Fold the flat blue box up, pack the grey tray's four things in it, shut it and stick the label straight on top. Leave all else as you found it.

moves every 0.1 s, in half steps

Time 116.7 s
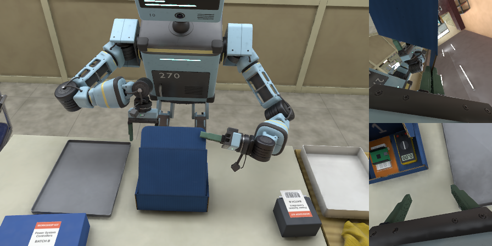C538 R460701475498595469400500506090e387665502 L515668444402489518498421439002e603686502

L501524522447500504500
L501522520445500503500
L500526517447498504500
L501526515447500504500
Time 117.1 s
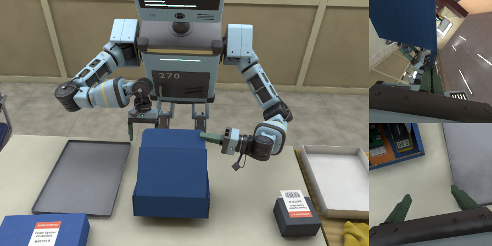C538 R460701475498595469400500506090e387665502 L516673448402495520499404473002e602690505

L499528515447500504500
L500528511447500504500e500510511
L500528511447500504500
L500526506447500504500
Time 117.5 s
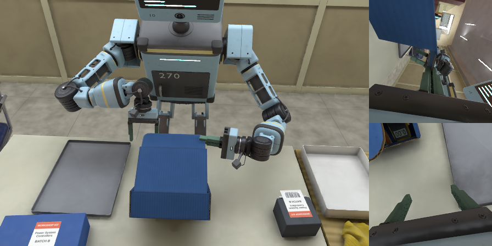C538 R460701475498595469400500506090e387665502 L516680451402502521500401510002e602693507

L498526506447500504500
L499524502445500503500
L499526502445500505500
R517502494502500501500e514490486 L500526500447500506500
